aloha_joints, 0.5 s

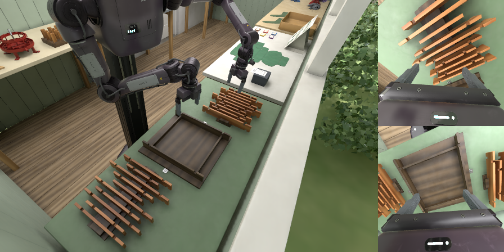R joints 12 -4 -51 101 18 -112 34, 369 71 241, 0 0 -100, 0 100 0, 110. L joints 56 86 -89 91 -57 5 -16, 352 487 168, 1 -15 -99, 94 -35 6, 110. Torso joints 931. Base. Camera 854 -426 850, -47 50 -73, 69 72 5
[0.985, 1.502, -1.549, 1.590, -0.988, 0.095, -0.284, 1.00, 0.211, -0.070, -0.893, 1.757, 0.320, -1.962, 0.592, 1.00, 0.931, 0.000, 0.000, 0.000]

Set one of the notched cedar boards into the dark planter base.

[1.286, 1.388, -1.918, 1.508, -0.929, 0.054, -0.851, 1.00, 0.211, -0.070, -0.893, 1.759, 0.318, -1.963, 0.594, 1.00, 0.931, 0.000, 0.000, 0.000]
